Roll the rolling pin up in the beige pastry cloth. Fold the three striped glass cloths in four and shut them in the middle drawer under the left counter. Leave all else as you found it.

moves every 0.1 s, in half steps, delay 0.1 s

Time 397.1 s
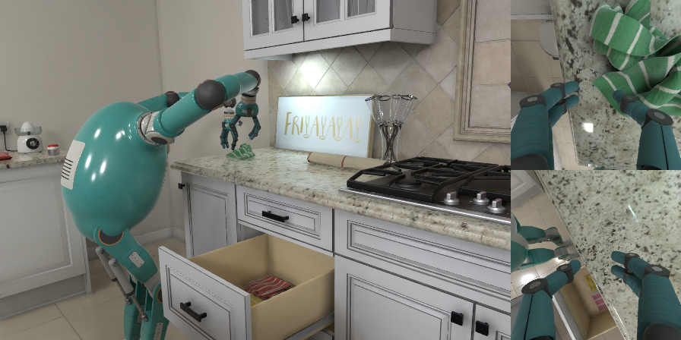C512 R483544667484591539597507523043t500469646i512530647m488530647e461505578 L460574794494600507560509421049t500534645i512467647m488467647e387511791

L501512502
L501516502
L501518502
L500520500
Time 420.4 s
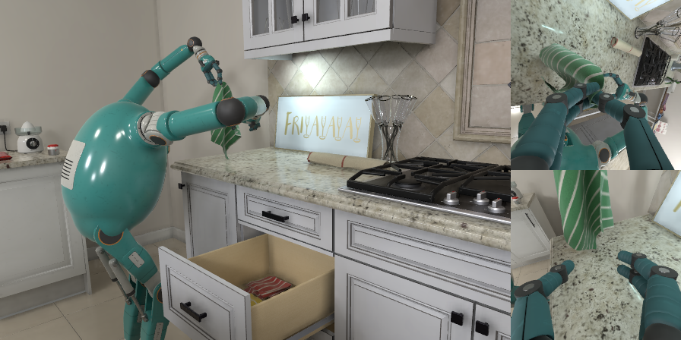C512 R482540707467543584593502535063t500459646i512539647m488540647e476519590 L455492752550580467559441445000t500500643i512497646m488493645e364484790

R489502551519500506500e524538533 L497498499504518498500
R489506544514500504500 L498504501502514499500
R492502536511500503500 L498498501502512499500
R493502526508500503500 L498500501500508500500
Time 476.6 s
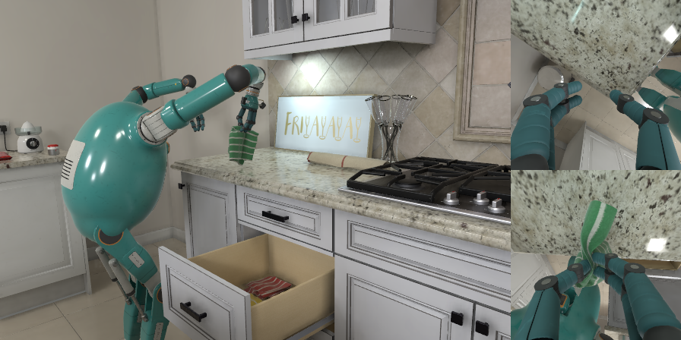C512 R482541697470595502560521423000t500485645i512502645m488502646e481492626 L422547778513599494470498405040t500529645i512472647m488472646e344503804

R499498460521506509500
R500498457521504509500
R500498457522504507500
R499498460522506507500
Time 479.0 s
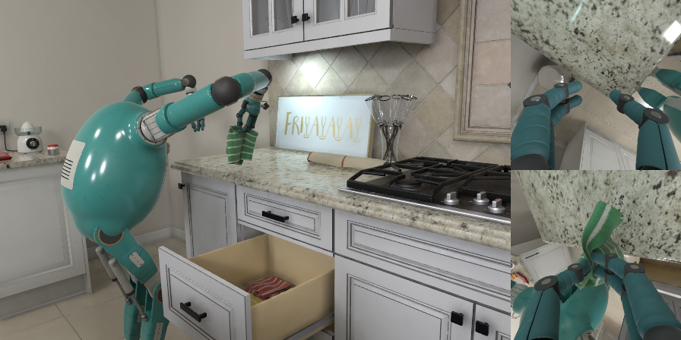C512 R481540678461585536550552431000t500485645i512502645m488502646e473502592 L422547778513599494470498405040t500529645i512472647m488472646e344503804

R498500471499500494500
R498500467497500495500
R496500463497500495500
R495500457498498492500
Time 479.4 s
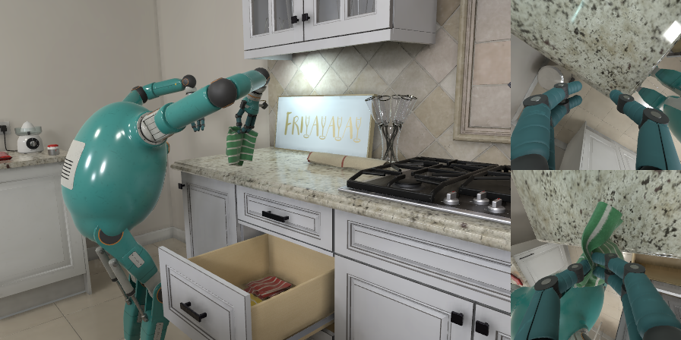C512 R481540672465587535552549430000t500485645i512502645m488502646e470504587 L422547778513599494470498405040t500529645i512472647m488472646e344503804

R494502454497498490500
R493504449495500491500
R492504446494500489500
R487504441494500489500
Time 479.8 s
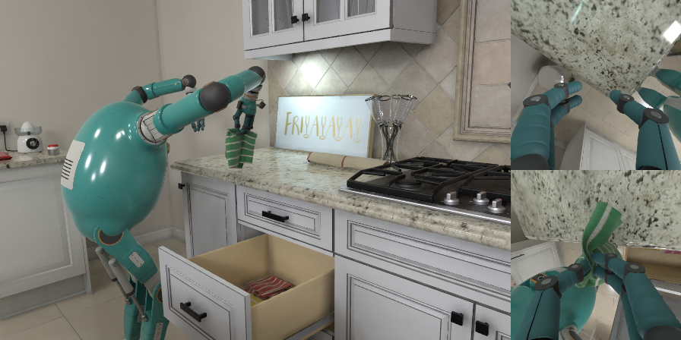C512 R479541661471590532556544430000t500485645i512502645m488502646e464506580 L422547778513599494470498405040t500529645i512472647m488472646e344503804

R486508439495500491500e462526459
R483514439494500494500e463532461
R482522437494500497500
R481526438494500497500
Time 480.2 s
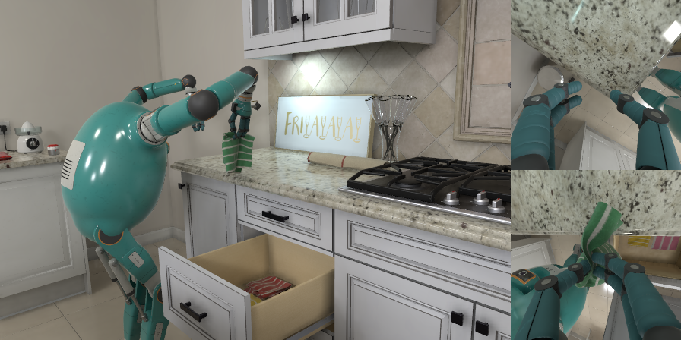C512 R476544648476593529558538428000t500485645i512502645m488502646e456512571 L422547778513599494470498405040t500529645i512472647m488472646e344503804

R480534441494500497500
R480536445493498495500
R484538452494498497500
R488540464494500497500
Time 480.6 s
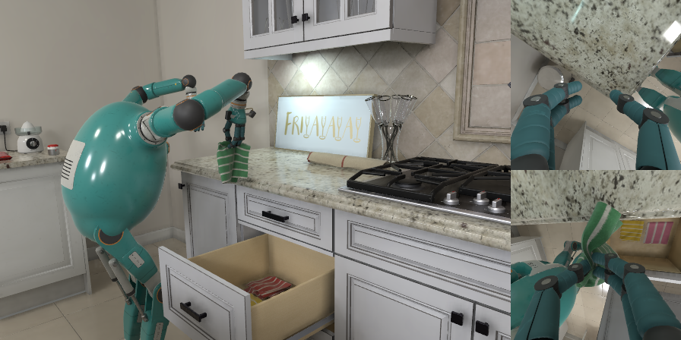C512 R472551637479594526560533427000t500485645i512502645m488502646e446519563 L422547778513599494470498405040t500529645i512472647m488472646e344503804

R490546473
R492550477e470522486
R494556480
R496560484499500498500
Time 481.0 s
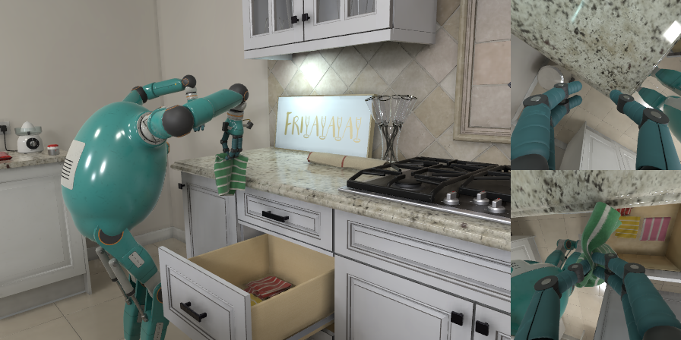C512 R469562630480595523560531426000t500485645i512502645m488502646e438523559 L422547778513599494470498405040t500529645i512472647m488472646e344503804

R497566486
R497568486e478512493
R494568489499498498500e481506494
R494568492e485482497
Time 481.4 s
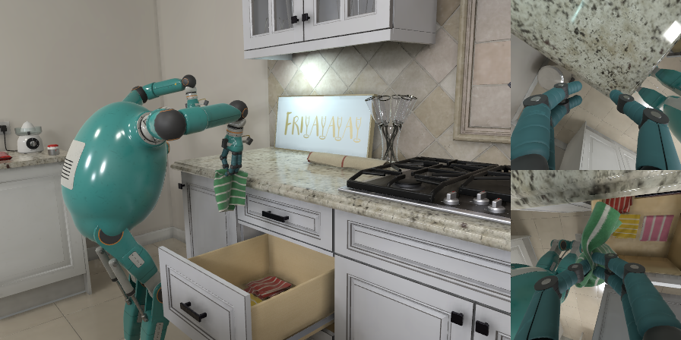C512 R469577627481595523560530426000t500485645i512502645m488502646e433525557 L422547778513599494470498405040t500529645i512472647m488472646e344503804

R493566490e488464499
R491564491500498500500e497458504
R490566494e508464507
R489564497e514470509
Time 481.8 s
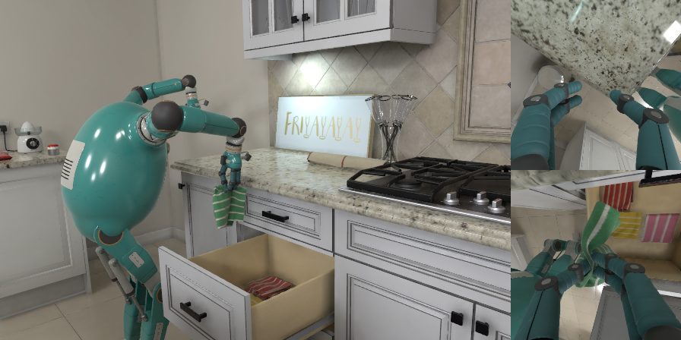C512 R467592625481596522561529426000t500485645i512502645m488502646e431519557 L422547778513599494470498405040t500529645i512472647m488472646e344503804

R489564497e523474513
R487564498e528476515
R487564498503500501500e534478518
R486564496
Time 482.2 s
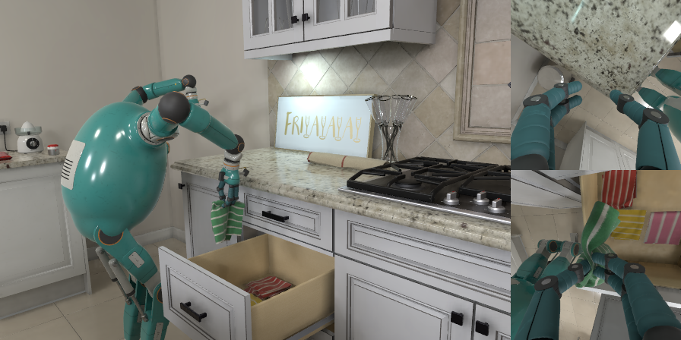C512 R465606624481596522561529426000t500485645i512502645m488502646e436513560 L422547778513599494470498405040t500529645i512472647m488472646e344503804

R486562496e543490521
R484560495e547492525
R480560492e550494526
R477558492501500502500e551498527
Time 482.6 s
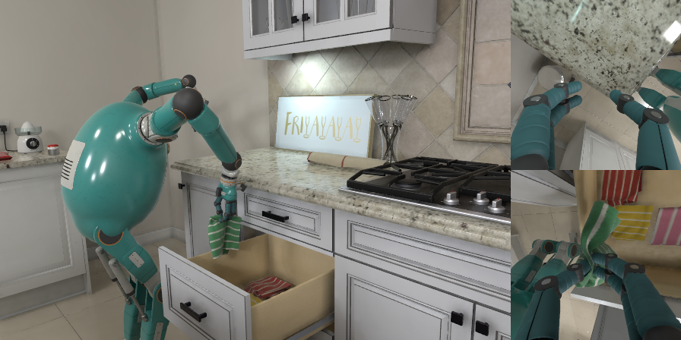C512 R462618623481596522560529426000t500485645i512502645m488502646e446510565 L422547778513599494470499405040t500529645i512472647m488472646e344503804

R473556487503500501500e547502529
R469556485503500501500e544510527
R466552482e540516524
R467552481501500502500
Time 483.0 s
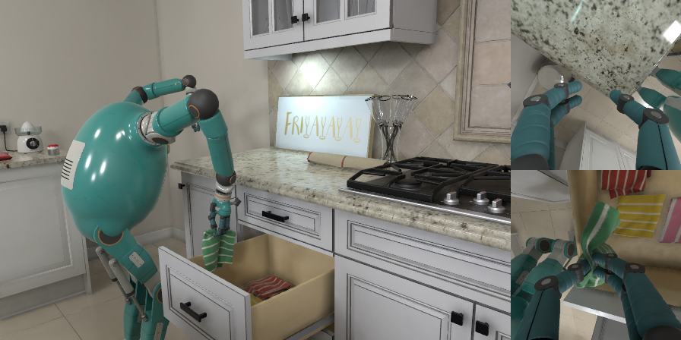C512 R456632620481595523560530426000t500485645i512502645m488502646e456511571 L422547778513599494470498405040t500529645i512472647m488472646e344503804

R467554481501500502500
R471554484
R475550486502500499500
R477546490
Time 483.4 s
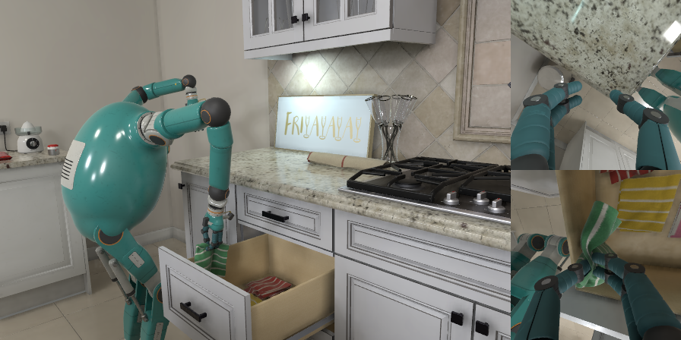C512 R450644616480595523560530426000t500485645i512502645m488502646e465518576 L422547778513599494470498405040t500529645i512472647m488472646e344503804

R480544492
R484540495501502502500
R486536496
R490530498
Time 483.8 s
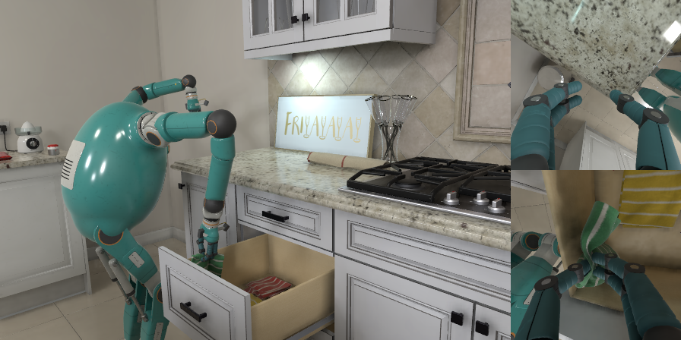C512 R446654614480595524560531426000t500485645i512502645m488502646e469528578 L422547778513599494470498405040t500529645i512472647m488472646e344503804

R492526497
R495522498
R495516498
R496510500e490514489
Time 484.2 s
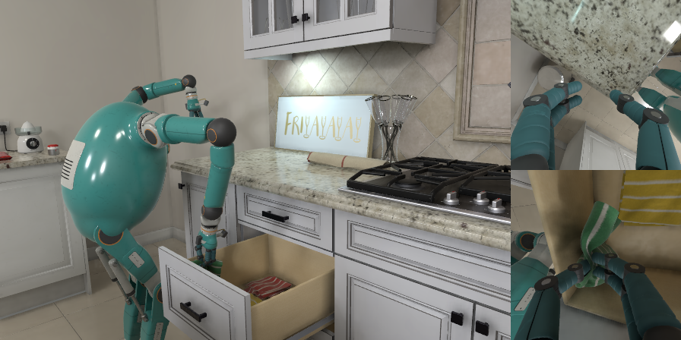C512 R444659613480595523560531426000t500485645i512502645m488502646e469534577 L422547778513599494470498405040t500529645i512472647m488472646e344503804

R499506498e490508489
Re494502494
hold
hold
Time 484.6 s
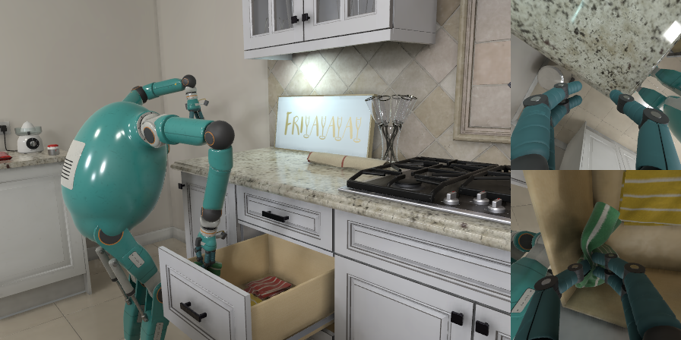C512 R444660613480595523560531426000t500485645i512502645m488502646e467536575 L422547778513599494470498405040t500529645i512472647m488472646e344503804

hold
hold
hold
hold
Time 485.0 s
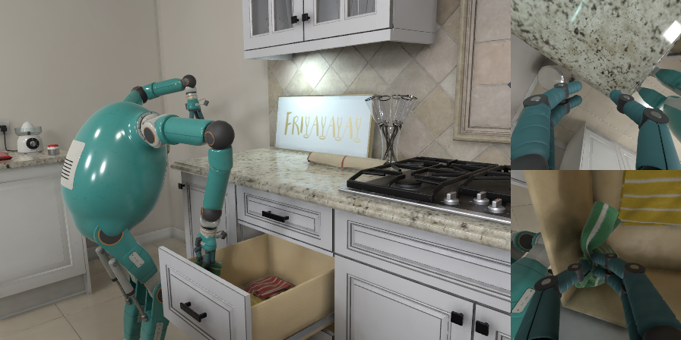C512 R444660613480595523560531426000t500485645i512502645m488502646e467536575 L422547778513599494470498405040t500529645i512472647m488472646e344503804

hold
hold
hold
hold
hold
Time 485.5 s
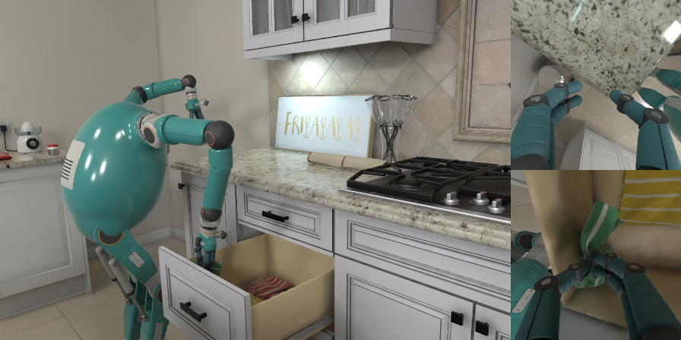C512 R444660613480595523560531426000t500485645i512502645m488502646e467536575 L422547778513599494470498405040t500529645i512472647m488472646e344503804

hold
hold
R501504502499500503500
R502510504499500507500
R503512505498500510500
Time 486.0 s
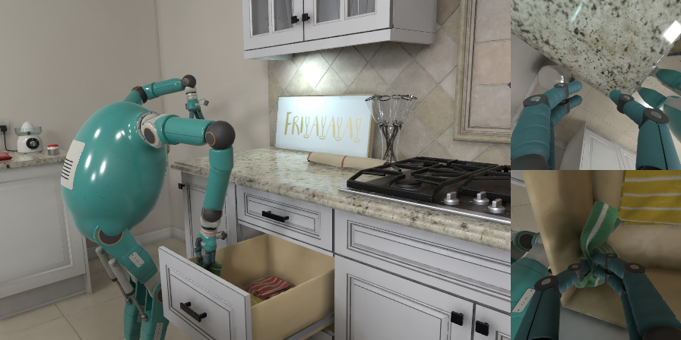C512 R444661613479595523560531426000t500485645i512502645m488502646e468536576 L422547778513599494470498405040t500529645i512472647m488472646e344503804

R505514504498500513500
R502514504498500513500
R512514501496500509500
R514514497495500507500e538510564
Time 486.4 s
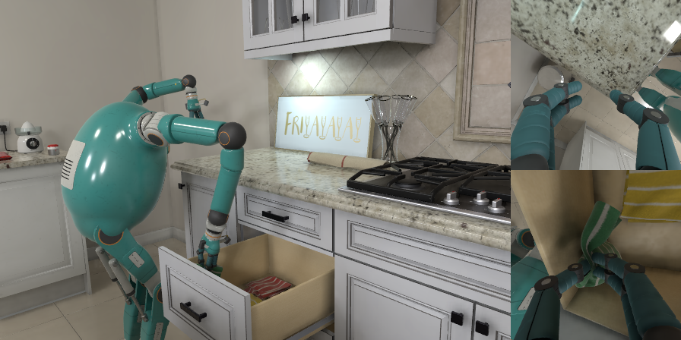C512 R444664614471593522556536425000t500485645i512502645m488502646e476538587 L422547778513599494470499405040t500529645i512472647m488472646e344503804

R512512496497500508500e522510542
R504512495497500511500e513514529
R506516494497500511500
R511524487498500510500
